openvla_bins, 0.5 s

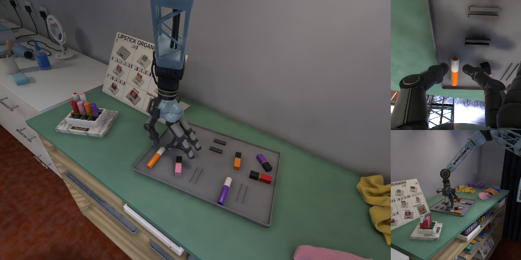R -118 45 750, -16 86 48, 91 32 -27, 27, tips 0 -27 176, 30 125 157, 0 24 178, -30 124 157. Camera 581, 8 -76 -65

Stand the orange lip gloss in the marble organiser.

126 133 134 129 128 126 47 128 128 128 128 128 128 128 128 128 128 128 128
